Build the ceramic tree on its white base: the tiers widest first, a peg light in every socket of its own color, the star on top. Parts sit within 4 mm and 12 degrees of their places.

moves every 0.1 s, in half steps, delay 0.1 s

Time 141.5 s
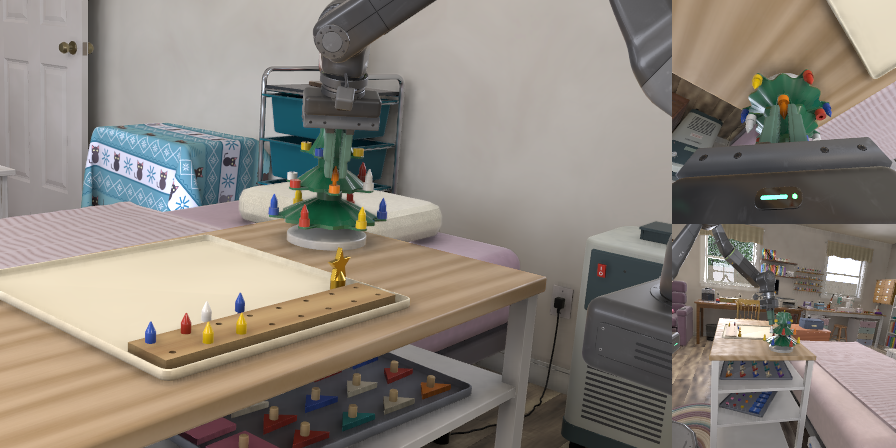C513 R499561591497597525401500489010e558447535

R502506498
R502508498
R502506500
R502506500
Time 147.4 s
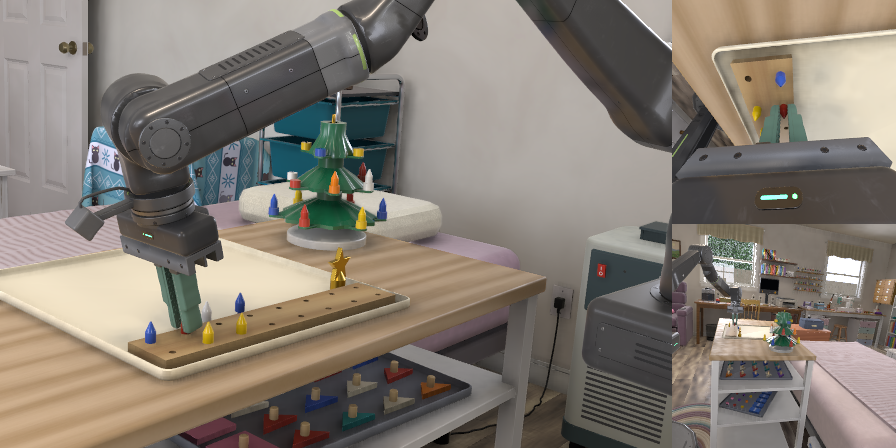C513 R461585480517597518427500568010e528480479

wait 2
R502480500
R505458507
R507440532
R511434560500502500500
R516442584500504500500
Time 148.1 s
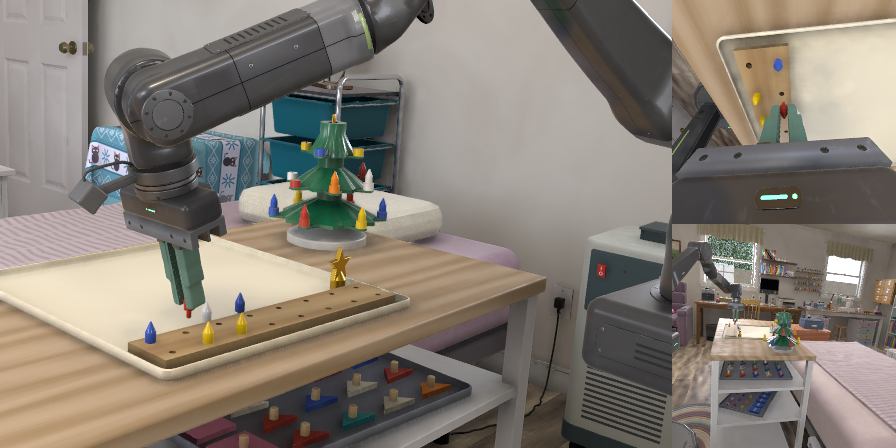C513 R461577483517597518426500568010e531474481

R519458599500506500500
R519472605500506500500
R519478605500504500500
R519480607500504500500
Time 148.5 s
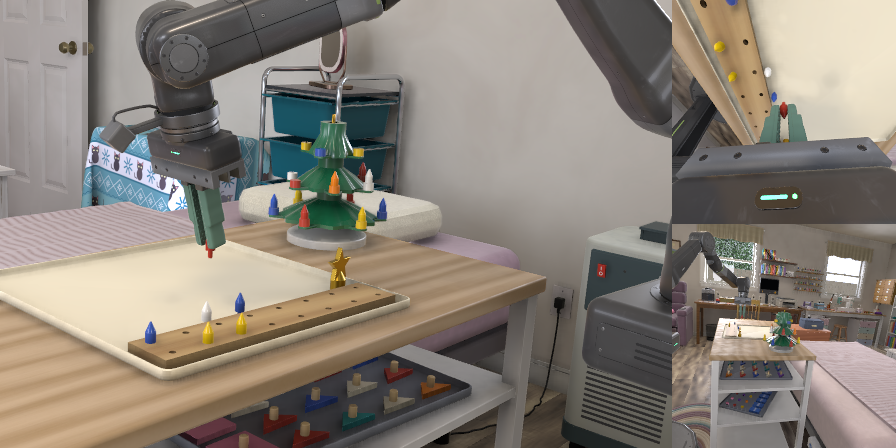C513 R464567503517597517429500571010e535465493

R519482607500504500500
R519482607502504500500
R519482607502504500500
R521484607500506500500
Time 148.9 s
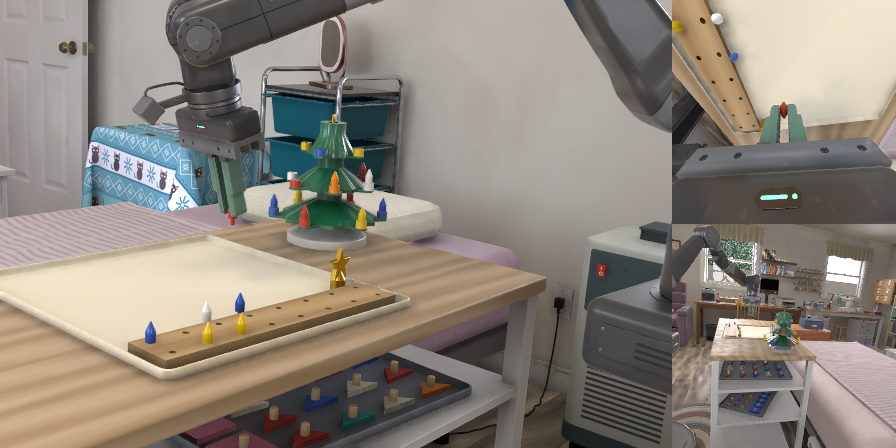C513 R468562527518597517431500573010e537461505

R521484607500506500500
R521482605502504500500
R519482605502504500500
R519484605500504500500
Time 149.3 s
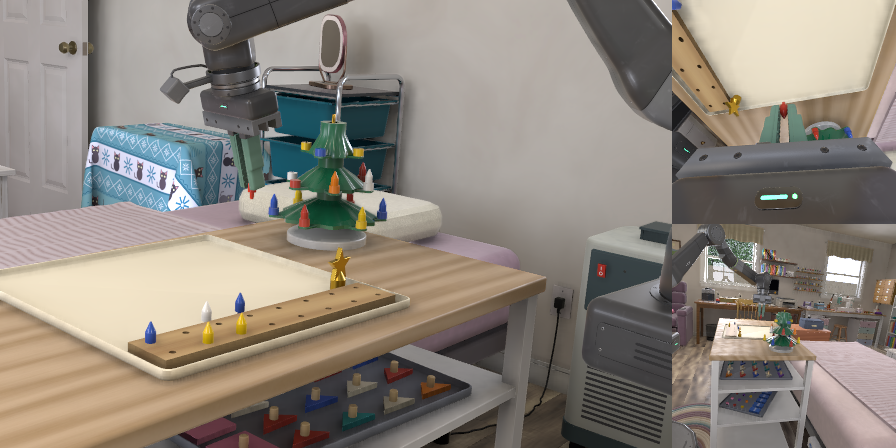C513 R472559551518597516434500575010e539459517

R521486607500504500500
R525486606500506500500
R527490605
R530496601502504500500
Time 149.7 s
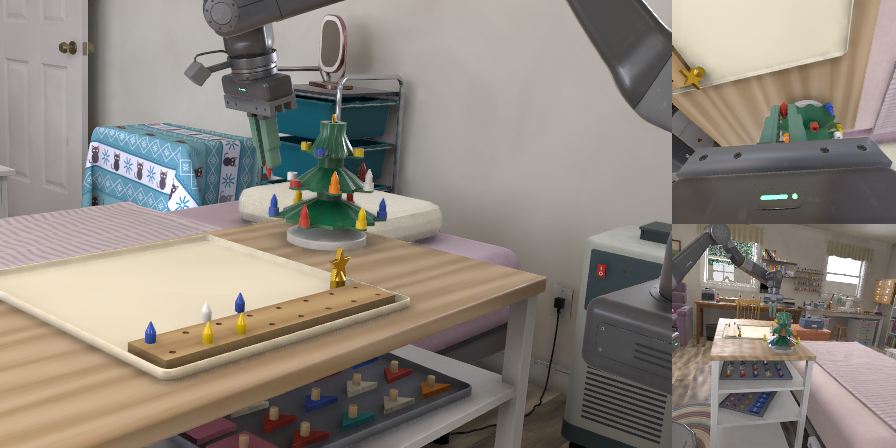C513 R476555575519597515437501578010e540460530

R534502596502504500500
R533510571
R529514544
R518510519
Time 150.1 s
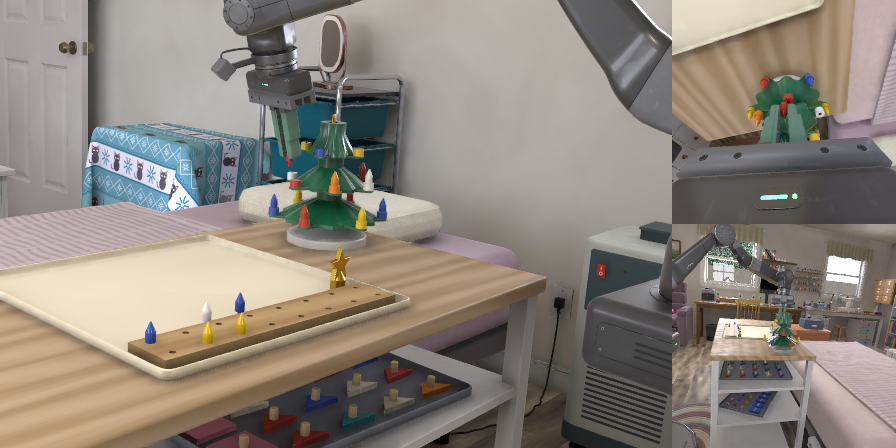C513 R483555595519597515439500579010e542462540

hold
hold
hold
hold
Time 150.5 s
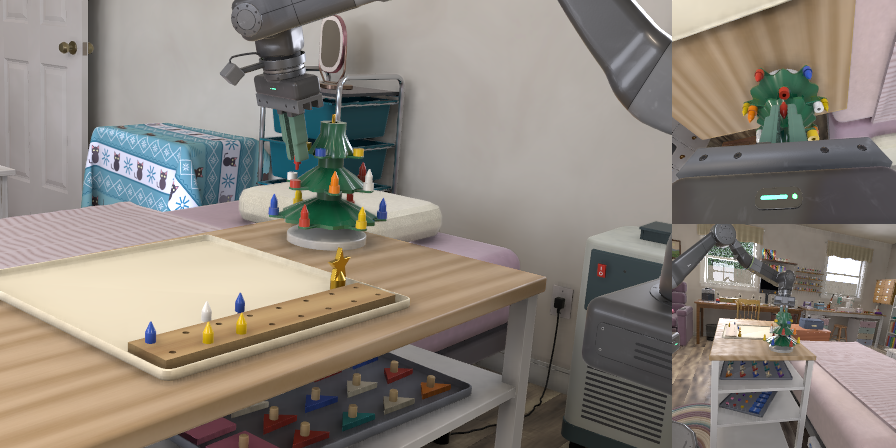C513 R485557598519597515439500579010e543462541

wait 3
R500514500
R500526500
R500522500
R502510498
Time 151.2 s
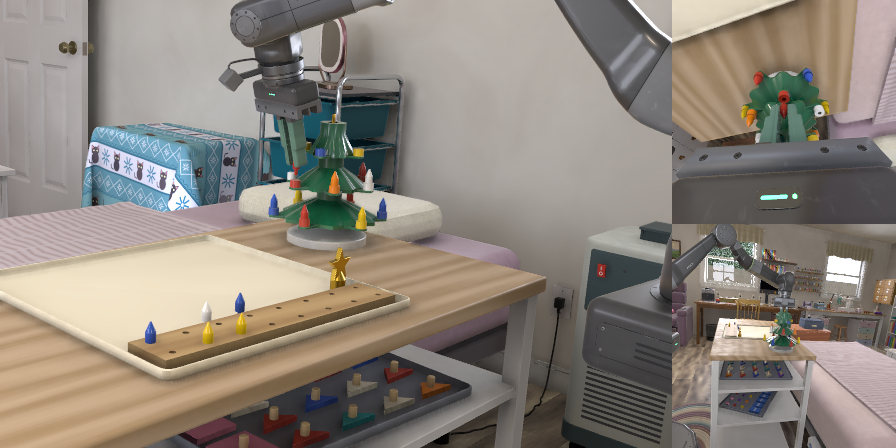C513 R484560598520597515439500579010e542463542

R502504498
R502504500
R502506500
hold
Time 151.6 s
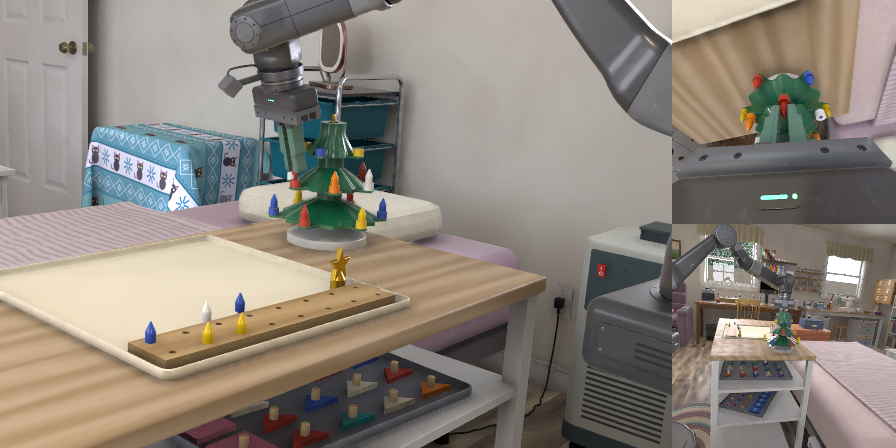C513 R484561597519597515439500579010e541464542

R502506498
R502508498
R502508500
R502506500
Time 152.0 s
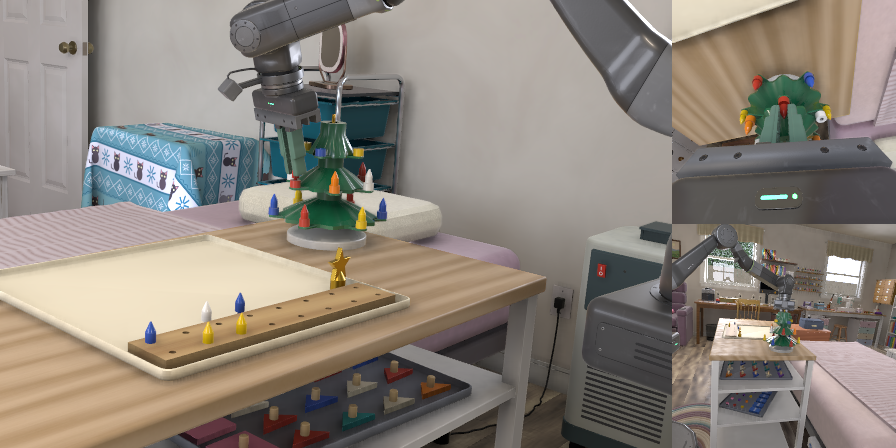C513 R484562597519597515439500579010e541464542

hold
hold
R504500499500502500512
hold
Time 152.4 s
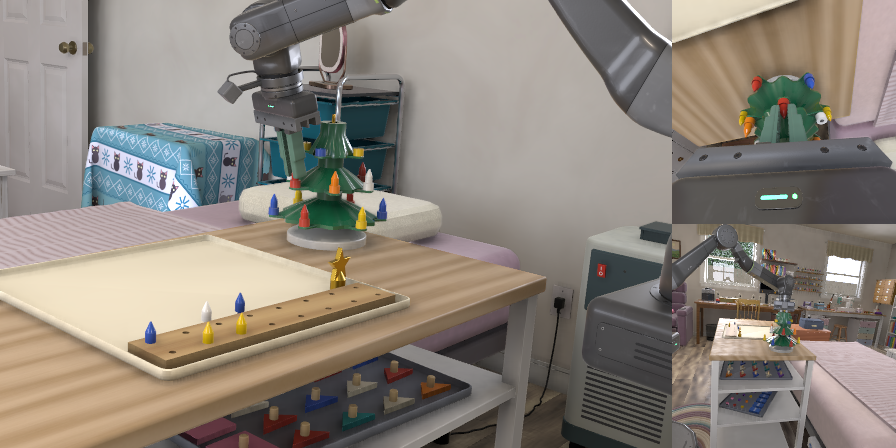C513 R484563598519597515439500579010e540465542

R502500500500500500500
hold
R500498498
R490490490
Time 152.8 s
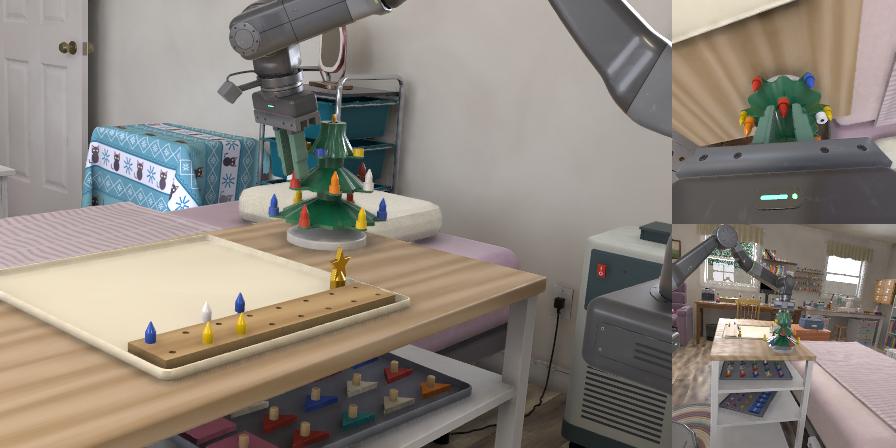C513 R484563598520597515439500580022e540465542

R478480479
R464474459
R457470439
R457476418500498500500
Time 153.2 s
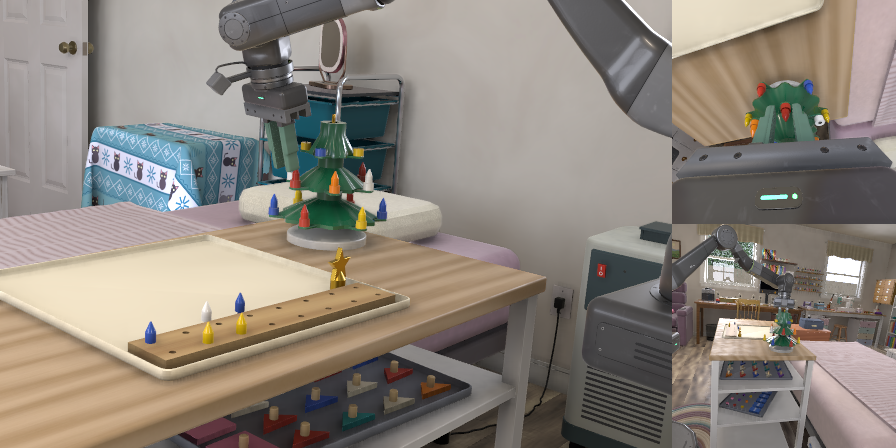C513 R479559593520597515439500580022e539465539

R462484405
R472496397500498500500
R481506395500498500500
R487514395500498500500
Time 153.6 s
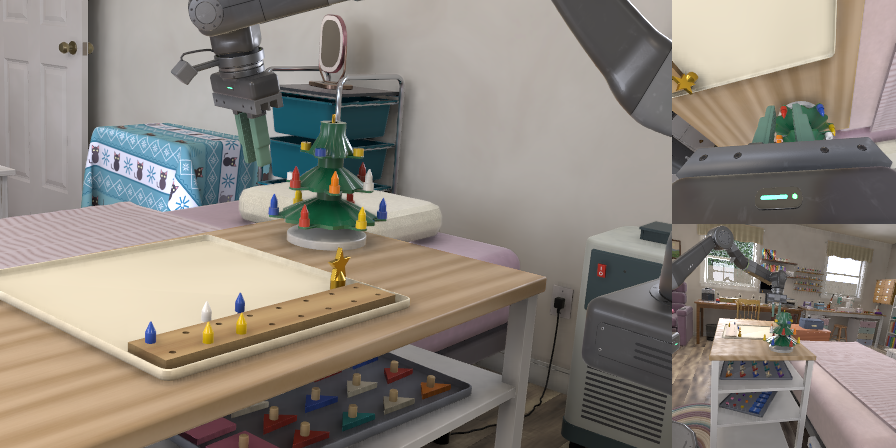C513 R470555572520597515438500579022e537464528

R491518395500498502500
R495522394500498502500
R497522395498496500500
R495524394
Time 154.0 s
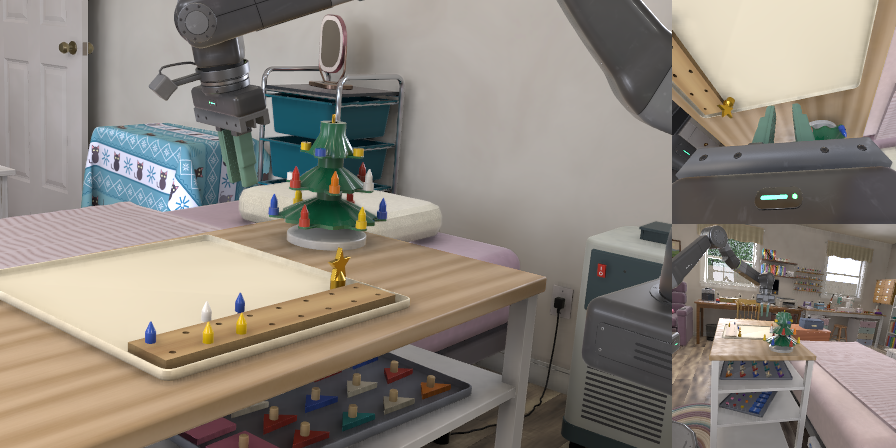C513 R468559549519597516437499578022e536462516

R497524395500498500500
R497524395
R497524395500498502500
R495526396498496502500
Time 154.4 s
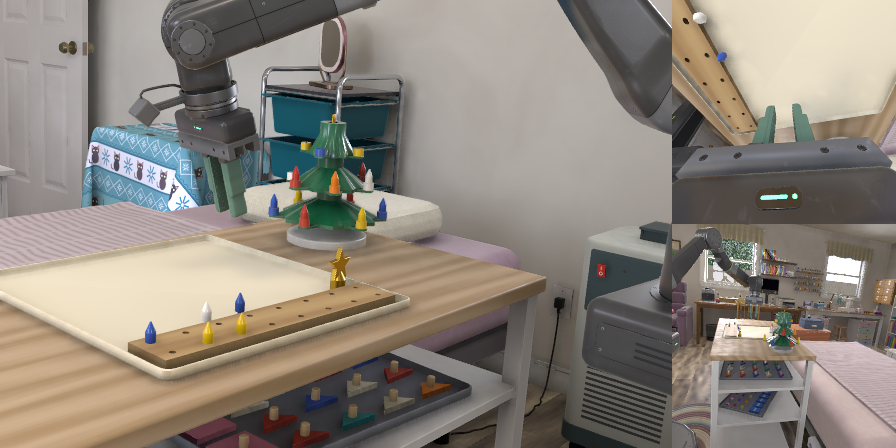C513 R466564525519597517435500576022e535463504

R497528397
R496534401500498500500
R496538409500498500500
R498540436
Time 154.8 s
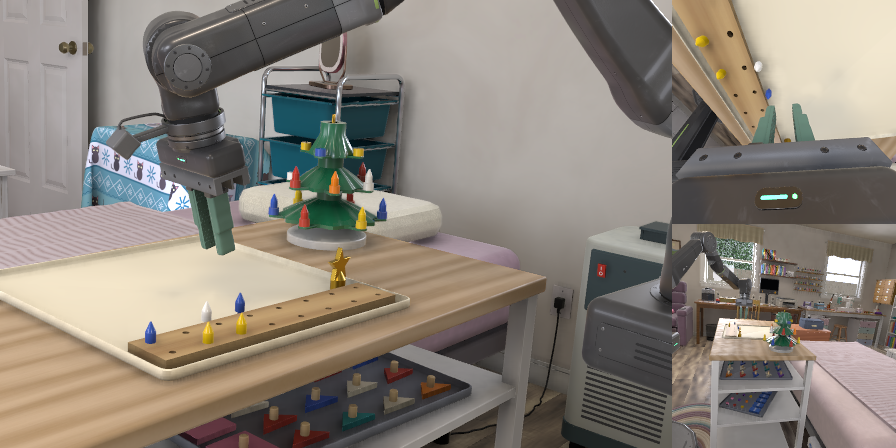C513 R465571502519597517434500575022e534467492

R500534463
R502520484
hold
hold
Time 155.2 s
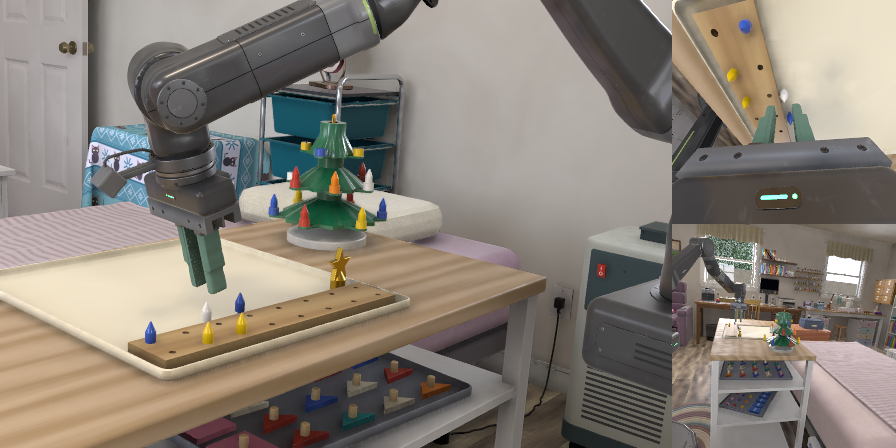C513 R465578492519597517433500575022e532471486

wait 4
R502500502
hold
hold
hold
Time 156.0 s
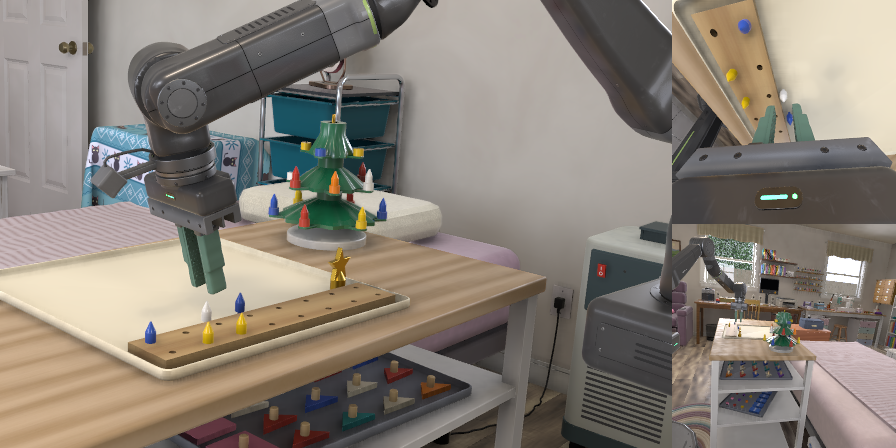C513 R465578493519597516433500575022e532471487

R502512498
R502524498
R502530498
R502528500
R502520500
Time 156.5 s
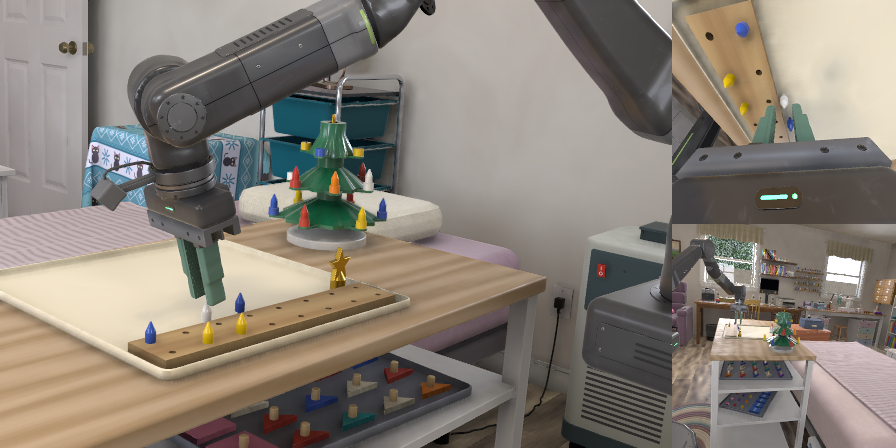C513 R465582492519597517433500575022e530473486

R502512500500500500487
R502508500
hold
R502502500
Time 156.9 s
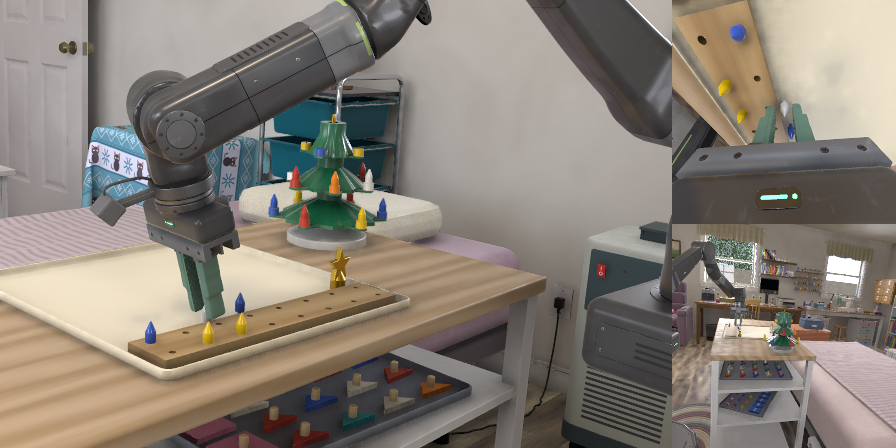C513 R464585492519597517433500575022e529475486

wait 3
R502500500500500500497
hold
hold
R502482500
R503460505
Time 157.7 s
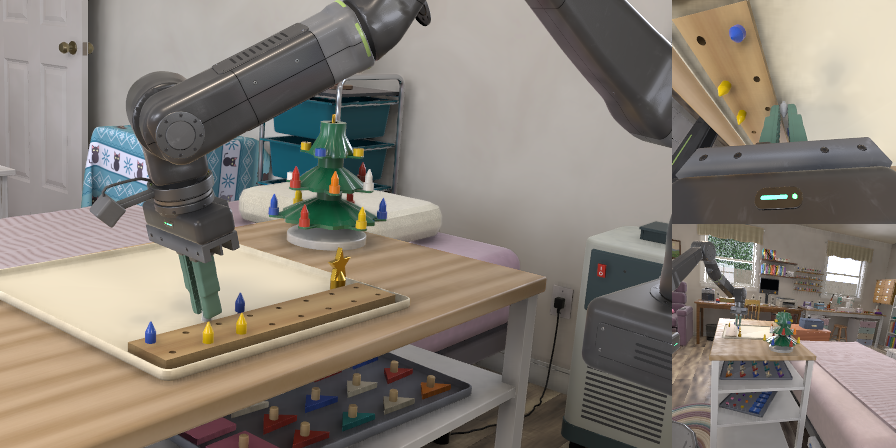C513 R464585492519597517433500575010e529475486

R506442528500504502500
R508434553500510500500
R511442576500516500500
R512456591500520500500
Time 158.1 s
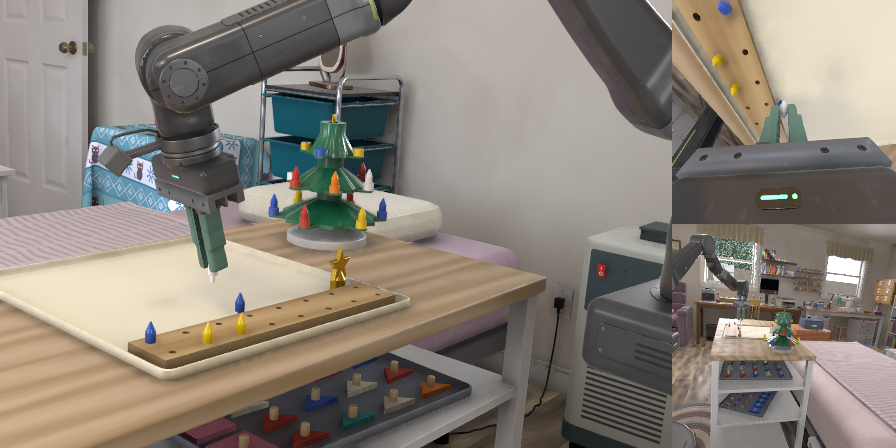C513 R465572500519597515437500578010e533469490

R514468600500520500500
R514474600500520500500
R514478600500520500500
R514482602502520500500
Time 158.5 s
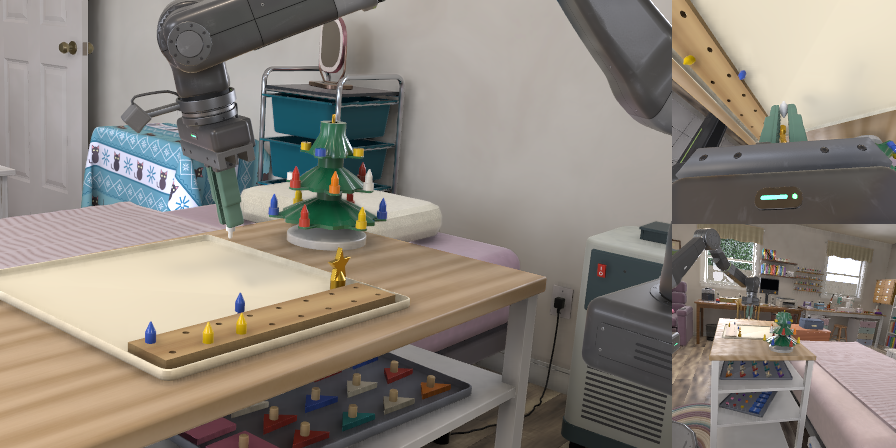C513 R468565522521597512450501587010e535463503

R514482602502520500500
R514482602500520500500
R514482602500520500500
R516482602500522500500
